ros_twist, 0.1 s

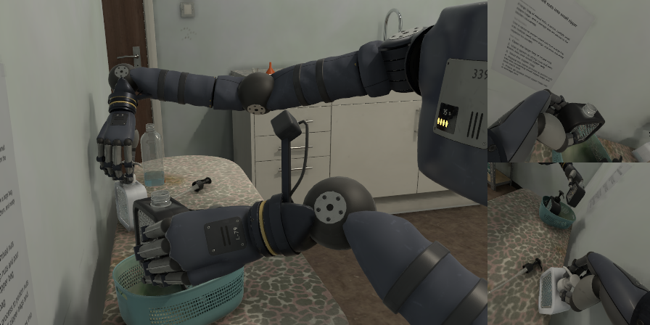R 620 -414 841, 1 -1 -100, 18 98 -1, 20, tips 15 29 124, 22 65 125, 3 64 125, -13 58 122, -27 60 109. L 547 40 887, 34 -83 -44, -93 -35 -6, 34, tips 15 -21 124, 21 -71 126, 4 -70 125, -12 -70 121, -27 -88 110. Camera 555 565 1126, -19 -94 -27, -98 20 -3

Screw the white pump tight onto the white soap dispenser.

right_twist: {linear: {x: -0.008, y: 0.002, z: -0.001}, angular: {x: 0.01, y: 0.09, z: -1.63}}
right_gripper: {position: 0.005}
right_thumb: {thumb_x: -0.003, thumb_y: -0.009, thumb_z: 0.010}
right_index: {index_x: 0.000, index_y: 0.000, index_z: 0.000}
right_middle: {middle_x: 0.000, middle_y: 0.000, middle_z: 0.000}
right_ring: {ring_x: 0.000, ring_y: 0.000, ring_z: 0.000}
right_little: {little_x: 0.000, little_y: 0.000, little_z: 0.000}
left_twist: {linear: {x: 0.000, y: 0.000, z: 0.000}, angular: {x: 0.00, y: 0.00, z: 0.00}}
left_gripper: {position: 0.019}
left_thumb: {thumb_x: 0.000, thumb_y: 0.000, thumb_z: 0.000}
left_index: {index_x: 0.000, index_y: 0.000, index_z: 0.000}
left_middle: {middle_x: 0.000, middle_y: 0.000, middle_z: 0.000}
left_ring: {ring_x: 0.000, ring_y: 0.000, ring_z: 0.000}
left_little: {little_x: 0.000, little_y: 0.000, little_z: 0.000}
